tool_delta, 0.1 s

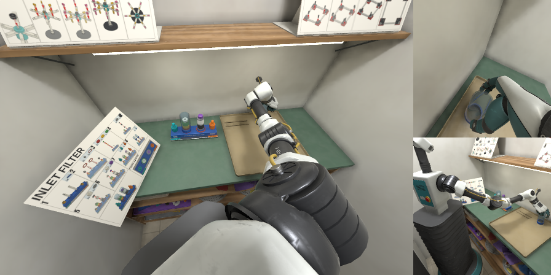R 374 565 704, -6 95 30, 98 1 18, 68, tips 15 5 124, 24 89 126, 6 89 126, -10 40 66, -22 39 60. Base. Head -38 50. Camera 669, 0 78 63, 100 -1 0

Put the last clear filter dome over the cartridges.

R499500499500500500501t500500500i500500500r500501500l500500500
